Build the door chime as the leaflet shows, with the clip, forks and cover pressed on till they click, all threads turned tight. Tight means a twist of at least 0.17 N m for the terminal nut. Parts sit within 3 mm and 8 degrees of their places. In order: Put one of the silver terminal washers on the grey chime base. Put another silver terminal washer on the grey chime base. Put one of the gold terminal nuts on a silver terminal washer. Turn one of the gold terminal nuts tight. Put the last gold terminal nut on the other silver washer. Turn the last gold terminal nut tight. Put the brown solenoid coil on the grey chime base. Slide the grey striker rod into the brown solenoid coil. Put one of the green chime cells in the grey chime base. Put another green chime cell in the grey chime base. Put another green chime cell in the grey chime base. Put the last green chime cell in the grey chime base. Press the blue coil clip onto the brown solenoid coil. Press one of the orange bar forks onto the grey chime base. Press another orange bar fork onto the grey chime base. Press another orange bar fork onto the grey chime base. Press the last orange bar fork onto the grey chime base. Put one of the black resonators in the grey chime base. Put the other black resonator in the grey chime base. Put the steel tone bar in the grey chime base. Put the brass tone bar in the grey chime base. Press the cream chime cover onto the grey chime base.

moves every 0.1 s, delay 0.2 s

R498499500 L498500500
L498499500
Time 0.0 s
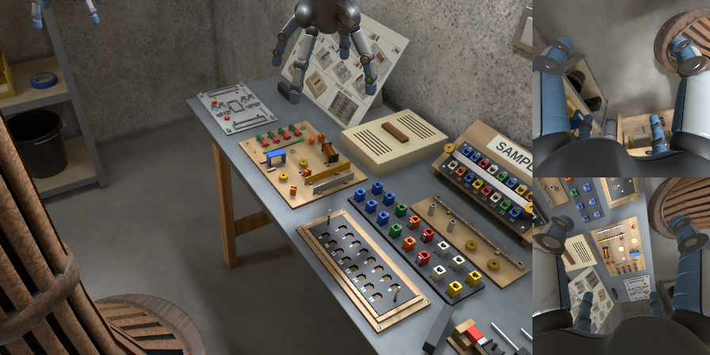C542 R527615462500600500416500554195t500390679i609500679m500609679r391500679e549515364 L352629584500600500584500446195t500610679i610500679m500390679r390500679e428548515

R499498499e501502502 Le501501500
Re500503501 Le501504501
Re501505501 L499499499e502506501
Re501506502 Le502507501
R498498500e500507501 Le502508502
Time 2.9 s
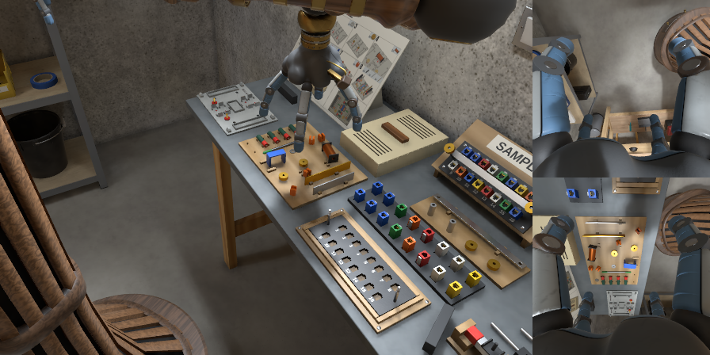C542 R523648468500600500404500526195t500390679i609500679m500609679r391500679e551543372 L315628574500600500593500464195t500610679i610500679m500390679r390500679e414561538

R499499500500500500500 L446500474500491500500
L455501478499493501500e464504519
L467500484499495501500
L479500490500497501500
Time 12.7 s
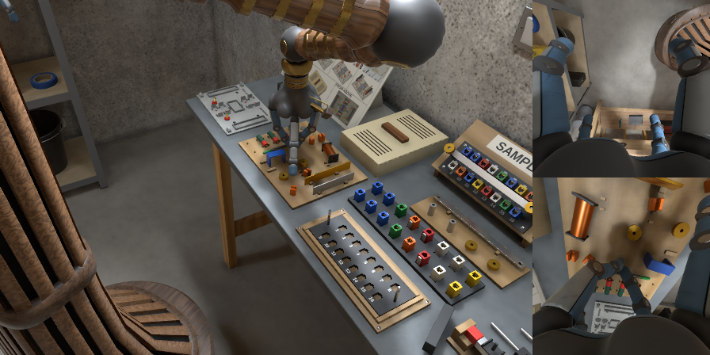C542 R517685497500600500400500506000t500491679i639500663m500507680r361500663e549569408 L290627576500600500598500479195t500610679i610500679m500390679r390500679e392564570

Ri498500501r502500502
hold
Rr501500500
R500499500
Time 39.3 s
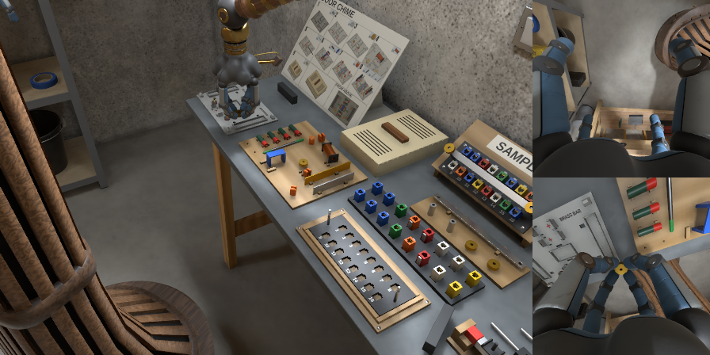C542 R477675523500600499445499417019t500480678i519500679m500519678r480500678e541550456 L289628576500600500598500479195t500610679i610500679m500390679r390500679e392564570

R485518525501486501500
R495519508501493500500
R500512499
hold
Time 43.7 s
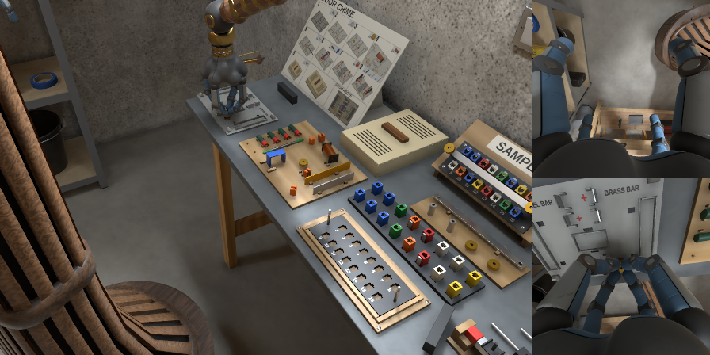C542 R469686538500600500442500419010t500486676i514499676m502515676r485501677e528562471 L289628576500600500598500479195t500610679i610500679m500390679r390500679e392564570

R501504499500549500500t500503498i492502495r509499495e500521490
R501504499500550500500t500503498i490503495m498491495r509499495e499522490
R501503499500550499500t500504498i489503494m498490494r510498494e499522489
R501503499500550499500i488503494m498490494r511498494
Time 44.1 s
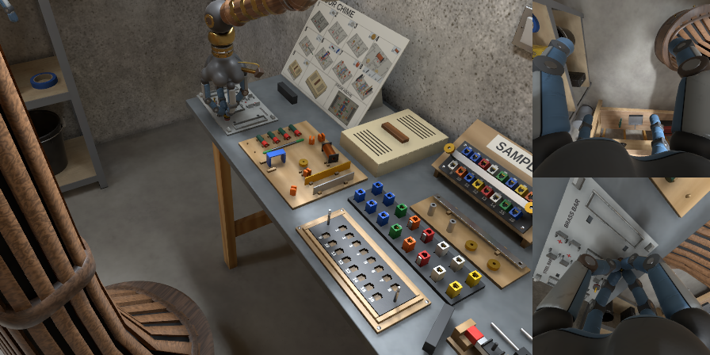C542 R468686538500600500405500470007t500487675i514497676m502514676r486502676e529567468 L289628576500600500598500479195t500610679i610500679m500390679r390500679e392564570

R501503499501550500500t500505497i487503493m498488493r512498493e498522489
R501504499501550500500i486503492r513498492
R501504499500551500500t500506496i485503491m498486491r515498491
R502504499500552500500t500507496i484503491m498485491e494525488
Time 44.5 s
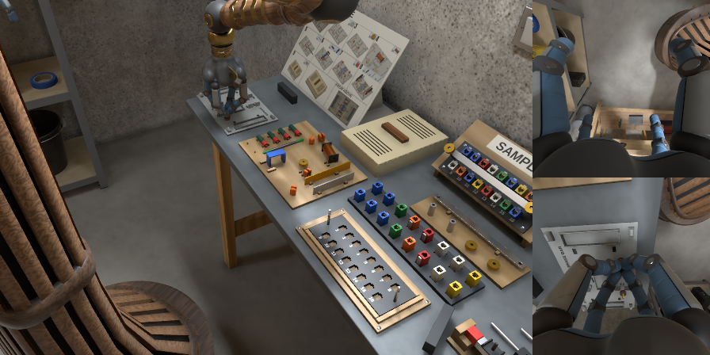C542 R468686538500600500410500544007t500487675i514497676m502514676r486502676e529576463 L289628576500600500598500479195t500610679i610500679m500390679r390500679e392564570

R501504498500552499500t500508495i483503490m498484490r517499490e493523489
R501504498500552499500t500509495i482503489r518499489e492525488
R501504498500552500500m498483489e491527487
R501504498500552500500e489528486
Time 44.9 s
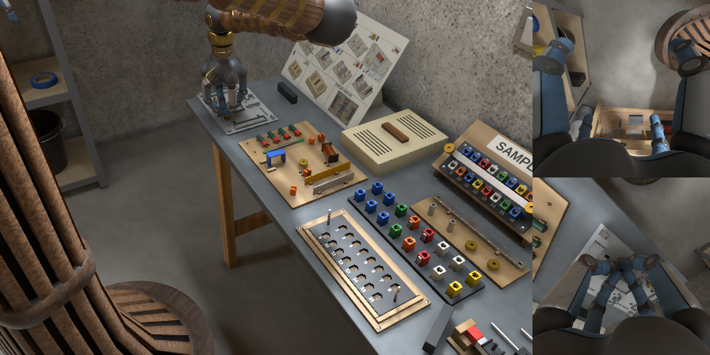C542 R468686539500600500476500597006t500487675i514497676m502513676r486501676e526588456 L289628576500600500598500479195t500610679i610500679m500390679r390500679e392564570

R501504498500552500500t500508495m498484490e487528487
R501504498500552500500i483503490m498485490r517499490e486528487
R500504498500553500500t500507495r516499490e484528487
R500504498500554500500i484503491m498485491e482529487
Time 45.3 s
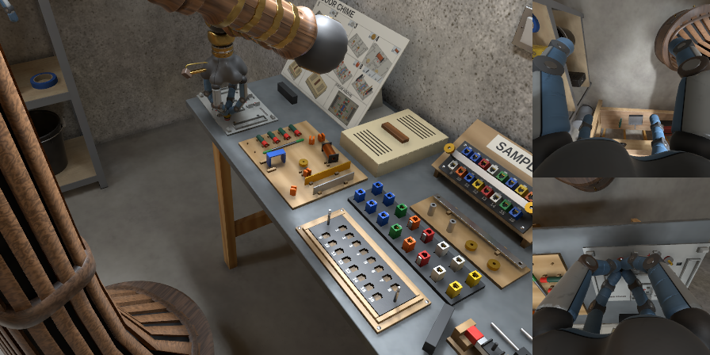C542 R469686539500600500543500590006t500487675i514497676m502513676r486501676e523597452 L289628576500600500598500479195t500610679i610500679m500390679r390500679e392564570

R500504498500554500500e479529487
R500503498500555499500t500508495i482503489m498484490r517499489e477529487
R500504498500556499500t500509495m498483489r518499489
R499504498501556500500e473528488
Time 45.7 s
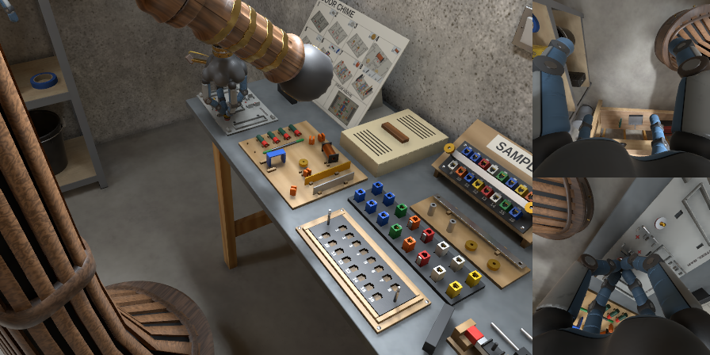C542 R469686538500600499598501522006t500487675i514497676m502513676r486501676e513611444 L289628576500600500598500479195t500610679i610500679m500390679r390500679e392564570

R499503499501557500500e473525490
R500504499500554500500m498484490
R500504499500541500500t500508495i483503490r517499490
R500504499500527499500t500507495i484503490m498485490r516499490e485510498
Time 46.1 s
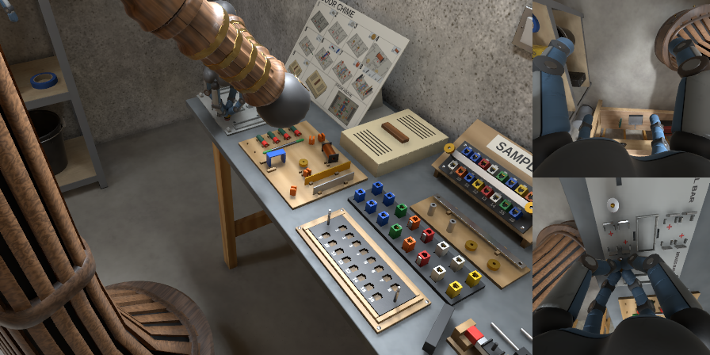C542 R469686538499600500581500441006t500487675i514497676m502513676r485501676e501623439 L289628576500600500598500479195t500610679i610500679m500390679r390500679e392564570

R500504499500521499500t500507496i485503491m498486491e491506499
R500503499500520500500e488508499
R499503501501519500500e471517496
R500503500501517500500e457523494
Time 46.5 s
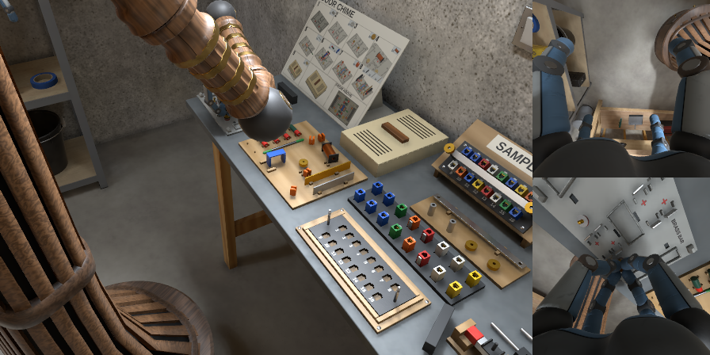C542 R469686538500600500553500415006t500487675i514497676m502513676r485502676e497626438 L289628576500600500598500479195t500610679i610500679m500390679r390500679e392564570

R500503498500511499500t500506496r515498491
hold
Rt500506496i486503492m498487492r514498492
hold
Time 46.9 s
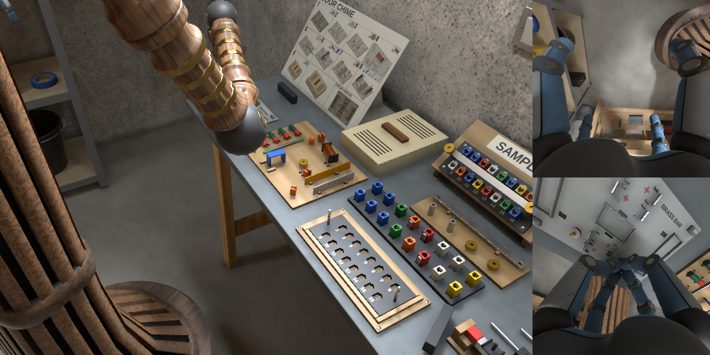C542 R469686539500600500532500405006t500488675i514497676m502513676r485502676e485633437 L289628576500600500598500479195t500610679i610500679m500390679r390500679e392564570

R500503498r515498491
R500501498e496502501
R500500498r514499492
R500499498t500501498i492503495m499493495r508499495
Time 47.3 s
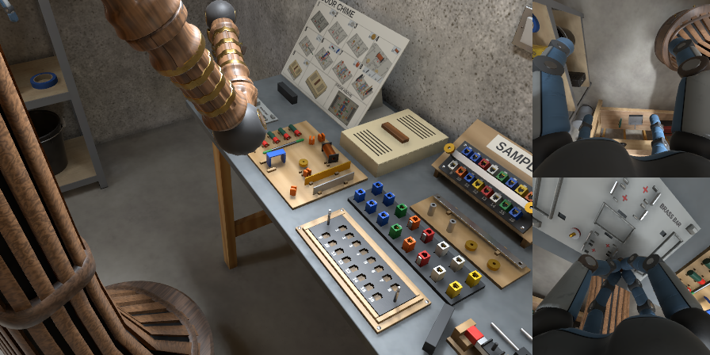C542 R469686538500600500532500405006t500487675i514497676m502513676r485501676e485633437 L289628576500600500598500479195t500610679i610500679m500390679r390500679e392564570

Rt500494502i503503500m499504500r498499500
Rt500489504i510503503m499511503r491499503
Ri511502503m499512504r490499503
Rm499508503
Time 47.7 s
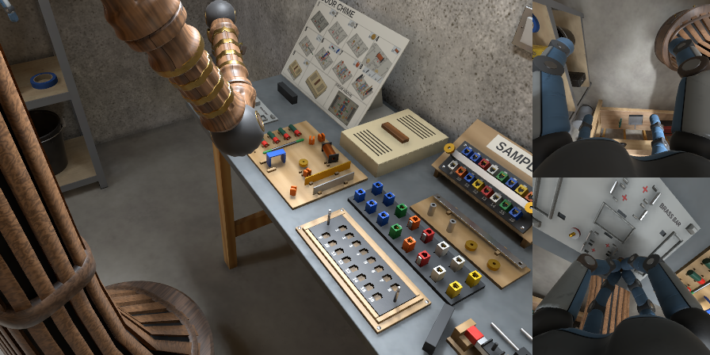C542 R469686538500600500532500405008t500486675i514498676m501513675r485501676e484634436 L289628576500600500598500479195t500610679i610500679m500390679r390500679e392564570

R500500499500495500500i503500501
R500500499500475500500r499500500
R501499500500454500500e524487505
R501499500500446501500e532482507
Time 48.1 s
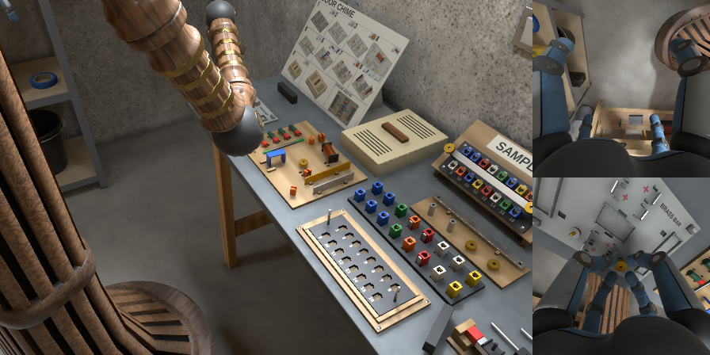C542 R469686538500600500535500406028t500476679i524500679m500524679r476500679e484634437 L289628576500600500598500479195t500610679i610500679m500390679r390500679e392564570

R501499500500445501500
R501499500500445501500e531479509
R500499499500445501500
R501499498500445501500e530475511
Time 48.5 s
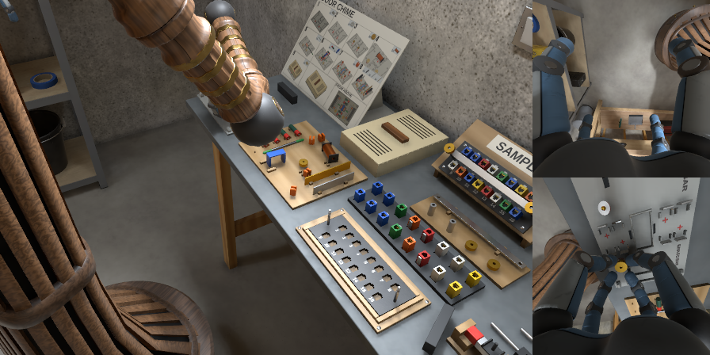C542 R469686539501600500590499456029t500476679i525500679m500524679r476500679e495628438 L289628576500600500598500479195t500610679i610500679m500390679r390500679e392564570

R500499498500445501500
R501499499500445501500e527472514
R500499499500445501500
R501498499500446500500e521472515
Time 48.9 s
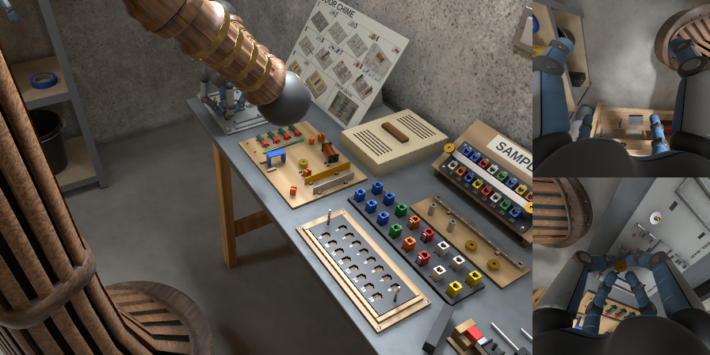C542 R468687539500600500588500548029t500476679i525500679m500524679r476500679e511614443 L289628576500600500598500479195t500610679i610500679m500390679r390500679e392564570

R500499499500447500500
R500499499500448501500e517472515
R500499499499448501500
R501498499500448500500
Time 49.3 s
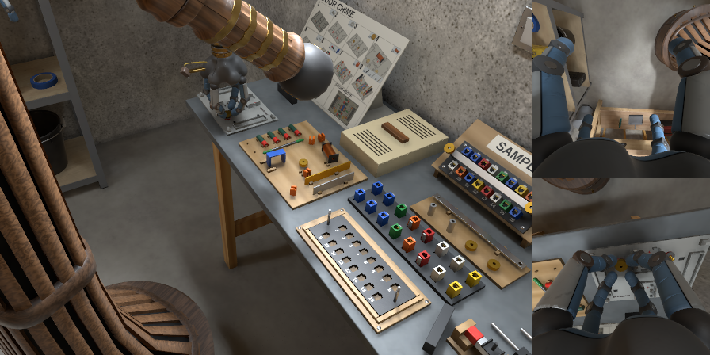C542 R469687539501600500524500597029t500476679i525500679m500524679r476500679e520602449 L289628576500600500598500479195t500610679i610500679m500390679r390500679e392564570

R501499499500448501500e511474515
R501499499500448501500
R500499499500449500500e507475516
R500499499500450500500
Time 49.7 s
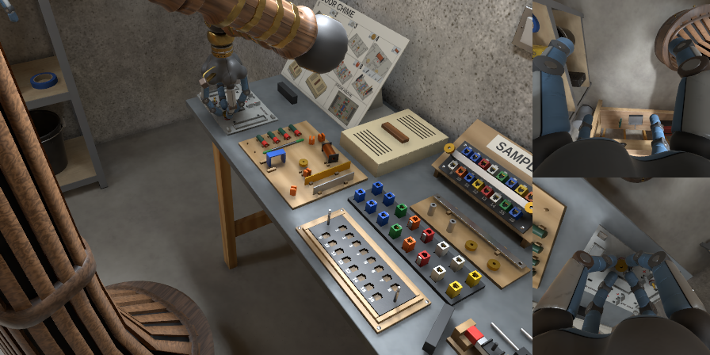C542 R469686539500600500447500585029t500476679i525500679m500524679r476500679e525591455 L289628576500600500598500479195t500610679i610500679m500390679r390500679e392564570

R500499499500450500500
R500499498500450500500e504477514
R501499498500450500500
R501499499500450500500
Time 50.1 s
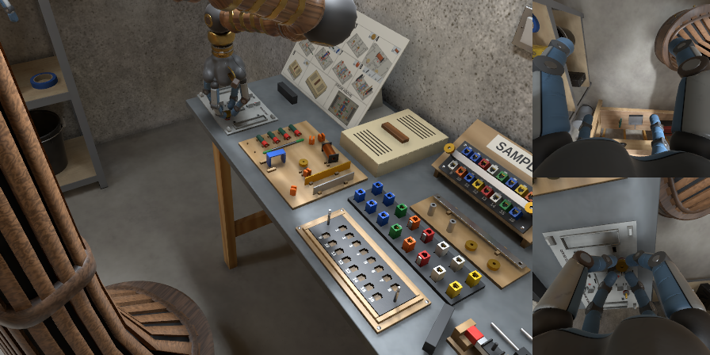C542 R469686539500600500405500532029t500476679i525500679m500524679r476500679e527583459 L289628576500600500598500479195t500610679i610500679m500390679r390500679e392564570

R500499499500451500500e500480513
R500499498500451500500
R500499499500451500500
R500499499500451501500e498483512
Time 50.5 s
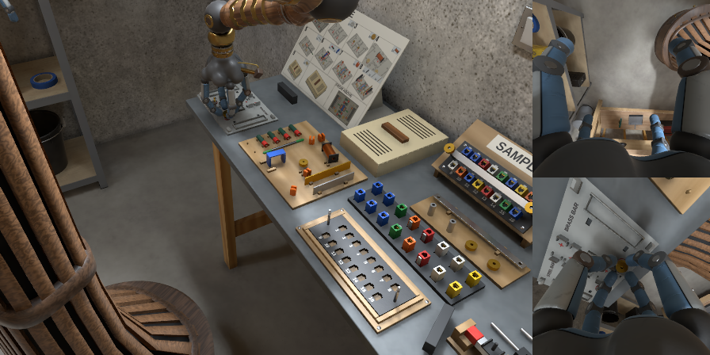C542 R469686539501600501414501449029t500476679i525500679m500524679r476500679e529571466 L289628576500600500598500479195t500610679i610500679m500390679r390500679e392564570

R500499498499452500500
R501498499500452500500
R500499499500462500500t500506500i495500500m500495500r505500500
R500500498500481500500
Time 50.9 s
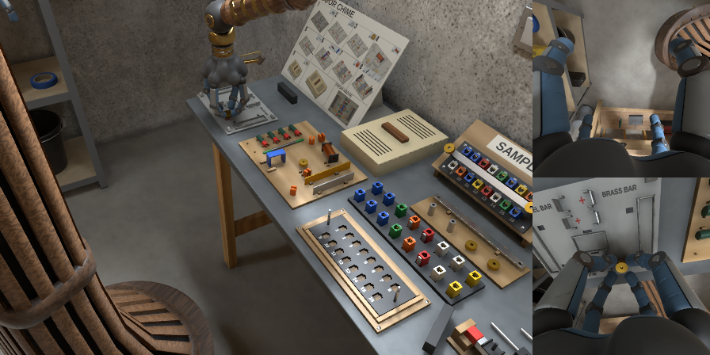C542 R469687539500600500463500407029t500476679i525500679m500524679r476500679e528565470 L289628576500600500598500479195t500610679i610500679m500390679r390500679e392564570

R500501498i494500500m500495500r505500500e498498503
Rt500503498i495500498m500496498r504500498
R501500499500510500500t500505497i492500496m500492496r507500496
R501501499500529500500t500505497
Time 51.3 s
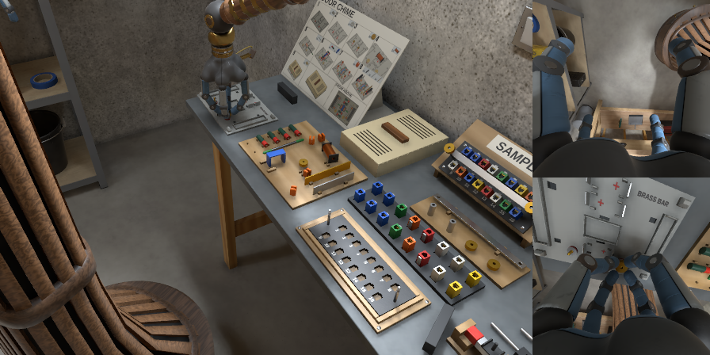C542 R469687539500600500497500400020t500481679i520500679m500520679r480500679e528562472 L289628576500600500598500479195t500610679i610500679m500390679r390500679e392564570

R500501499500544500500
R500503498500549500500t500503499i496500498r504500498e500519491
R500503499501549500500i496501498m499495498r504500498
R500503499501549500500t500503499i495501498m499494497r505500498
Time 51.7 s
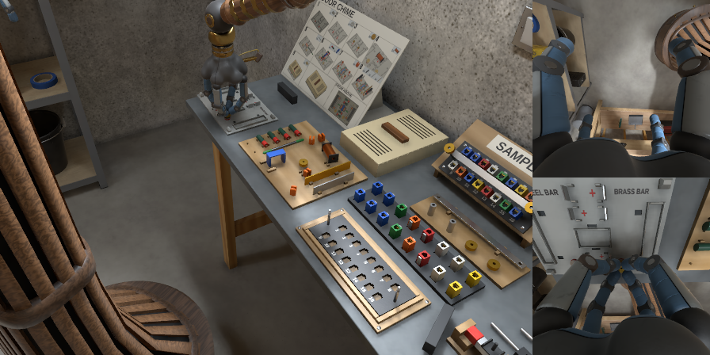C542 R469686539500600500460500408010t500486676i514499676m501515676r485500676e528566469 L289628576500600500598500479195t500610679i610500679m500390679r390500679e392564570

R500503499500550500500i494501497m499493497r506500497e498521490
R500503499500551500500t500503498i493501496m499492496r507500496
R500504499500551500500t500503498i492501495m499491495r508500495
R501504499501551500500t500503498e495524489
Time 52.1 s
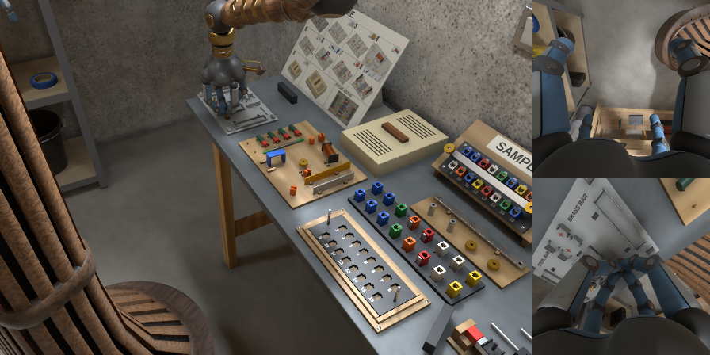C542 R469686539500600500408500460007t500488676i514499676m501515676r485500676e529574464 L289628576500600500598500479195t500610679i610500679m500390679r390500679e392564570

R501503499501552499500r508500496e495523489
R501503499500552499500t500504498i491502495m499491495r509500495
R501504500500552500500i490502495e491527488
R501504499500552500500e491525487
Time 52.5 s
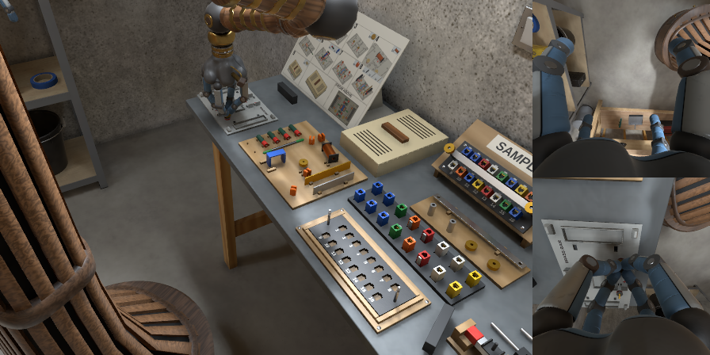C542 R468687539500600500406500535006t500488676i514498676m501514676r485500676e527583459 L289628576500600500598500479195t500610679i610500679m500390679r390500679e392564570

R501504499501552500500e490526487
R501504499501552500500i491502495e488528487
R501504499500552500500e485529487
R501504499500553500500t500503499i492502496m499492496r508501496e483529487
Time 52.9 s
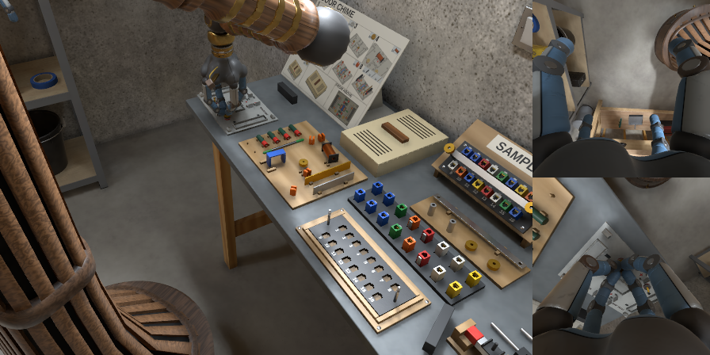C542 R468687539500600500458500591006t500488676i514498676m501514676r485499676e524594453 L289628576500600500598500479195t500610679i610500679m500390679r390500679e392564570

R501504499500554500500e482529487
R501504499500555499500m499493496e480529487
R501504499500555499500t500502499i494502497m499494497r506501497e478528488
R501504499501554499500t500501499i495502497m499496497r505501497e476527488
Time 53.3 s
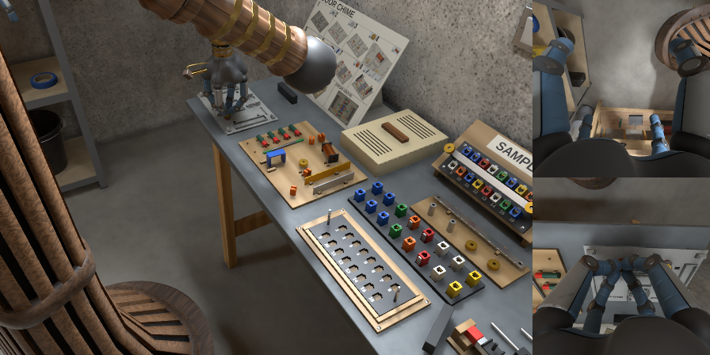C542 R469687539499600499536501593006t500488676i514498676m501514676r485499676e518605448 L289628576500600500598500479195t500610679i610500679m500390679r390500679e392564570

R501504499501555499500t500500499i497502499m499497499r503501499e474527488
R500504499501556500500t500499500m499498499e472527489
R500504499501557500500t500502499i495501497m499496497r505501497e471525490
R500504499500557499500t500504499i493501496m500493496r508501496e469524492
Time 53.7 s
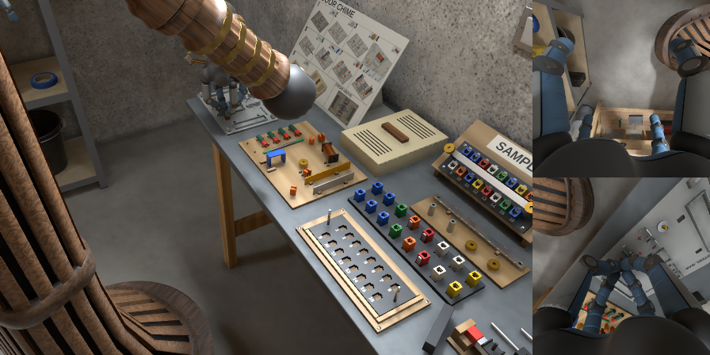C542 R469687539500600499596500526007t500487676i514499676m501513676r485499676e505620441 L289628576500600500598500479195t500610679i610500679m500390679r390500679e392564570

R500504499500557499500e468522494
R500503499500557499500t500504498i492501495r509501495e469520494
R500504499501549499500t500502498i493500496m500493496r508500496
R500504498501533499500t500501499i495500497m500495497r506500497
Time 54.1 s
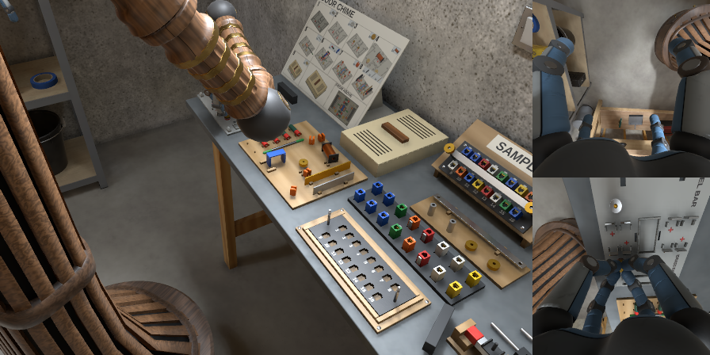C542 R469687539499600499583500444006t500488676i513500676m500514676r485500676e492629438 L289628576500600500598500479195t500610679i610500679m500390679r390500679e392564570

R500504499500521500500i496500498m500496498r505500498e491504499
R500504499500517500500i495500497m500495497r506500497e494502501
R500504499500517499500t500502499i494500496m500493496r507500496e493503500
R500503499501516499500e489505499
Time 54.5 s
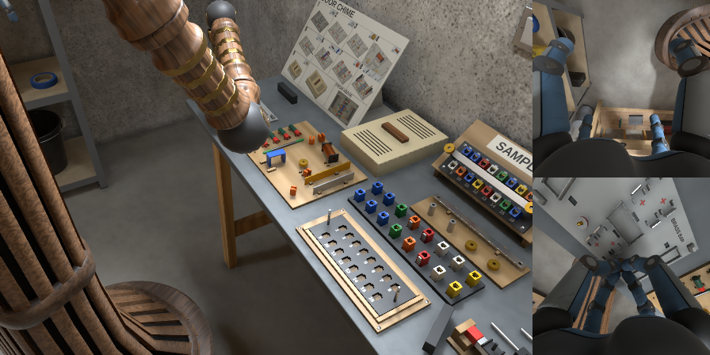C542 R469687539499600499549500413006t500488676i514500676m500514676r485500676e486632437 L289628576500600500598500479195t500610679i610500679m500390679r390500679e392564570

R500503500501516500500i493500496r508500496e476509499
R500503500500514500500t500503499i492500496m499492496e470511500
R500503499r509500496
hold
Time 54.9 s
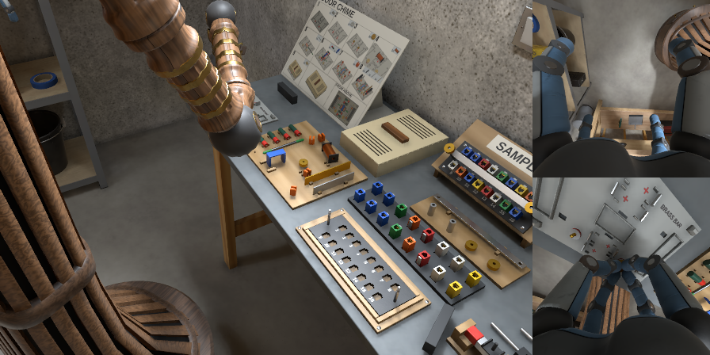C542 R469687539499600500527500404006t500488676i514500676m500514676r485500676e477636437 L289628576500600500598500479195t500610679i610500679m500390679r390500679e392564570

Rt500502499i493500497m500493496r507500496
R500504498t500500499i495500497m499495497r505500497
R500503498t500499501i498500499m500497499r503500499
R500501498t500498501m500498499r502500499
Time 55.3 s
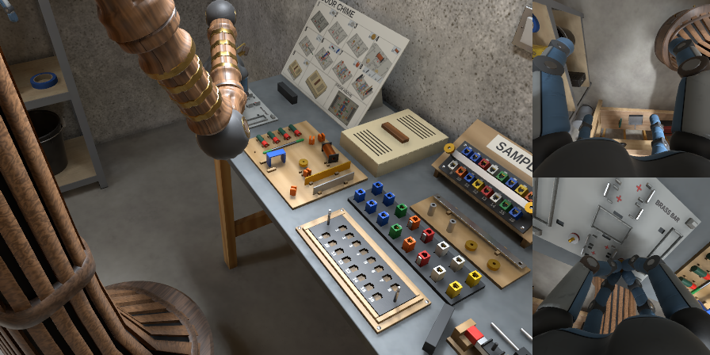C542 R469687539500600500524500403006t500489676i514500676m500514676r485500676e476636437 L289628576500600500598500479195t500610679i610500679m500390679r390500679e393564570

R500499499t500498501i499500500m500499500
Rt500494502i503500501m499503501r497500501
Rt500490502i508500502m499508502r493500502
Rt500490502i510500502m500509502r491500502
Rm500507502
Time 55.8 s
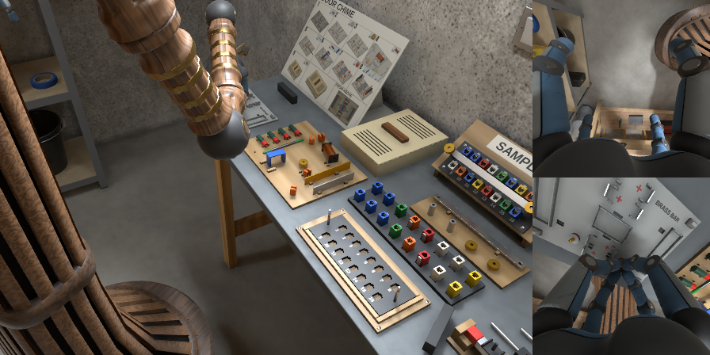C542 R469686539500600500523500403012t500484677i515500677m500516677r484500677e476636437 L289628576500600500598500479195t500610679i610500679m500390679r390500679e392564570

Ri504500501
R500499498501490500500
R501500498500469500500m500501500
R501500499500453500500e519492504
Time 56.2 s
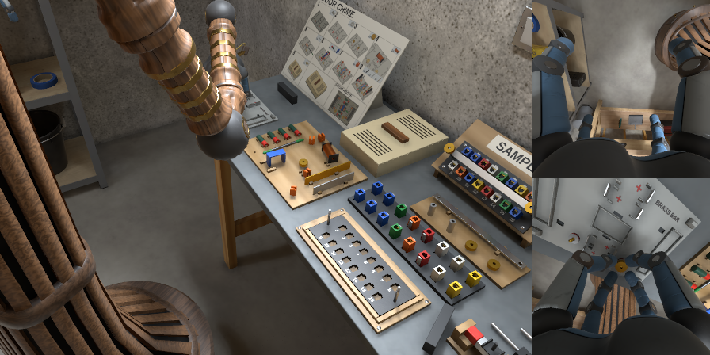C542 R469686539500600500525500403028t500476679i524500679m500524679r476500678e476636437 L289628576500600500598500479195t500610679i610500679m500390679r390500679e392564570

R501499499500447500500
R501499499500446500500e526488504
R500499499500445501500
R501499499500445501500e530483506
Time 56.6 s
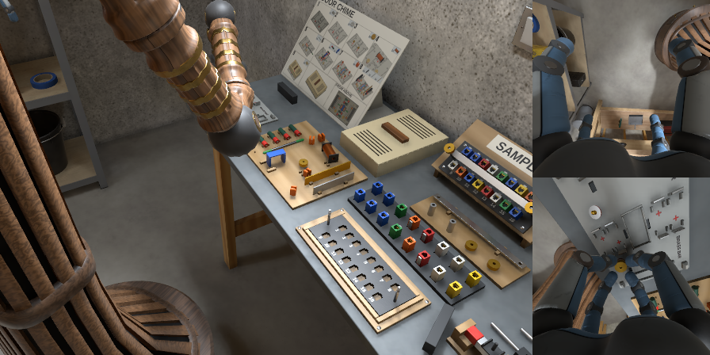C542 R469687539501600500582499443029t500476679i524500679m500524679r476500678e482634437 L289628576500600500598500479195t500610679i610500679m500390679r390500679e392564570

R501499498500445501500
R501499498500444501500e531479509
R500499499500444500500
R501499499500444500500e530475512
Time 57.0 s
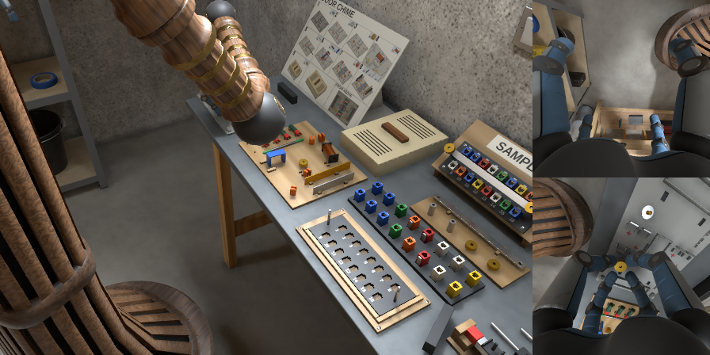C542 R469687539500600500597500524029t500476679i524500679m500524679r476500678e494628438 L289628576500600500598500479195t500610679i610500679m500390679r390500679e392564570

R500499499499444501500
R500499499499445501500e527473514
R500499499500446501500
R500499499500446501500e522473514
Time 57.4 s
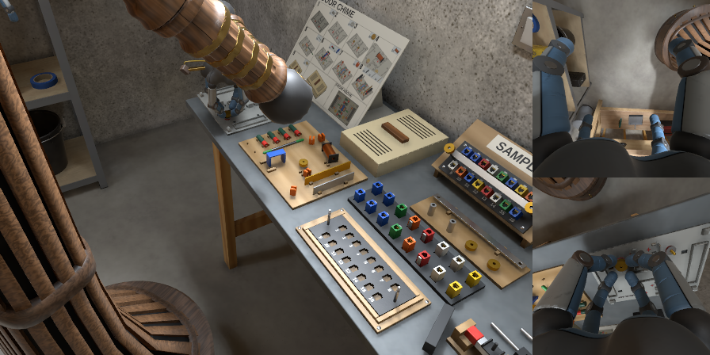C542 R469687539501600500545500589029t500476679i524500679m500524679r476500678e507618442 L289628576500600500598500479195t500610679i610500679m500390679r390500679e392564570

R500499499500447501500
R501498499500447501500
R500498499500448500500e515472515
R500499499500449500500
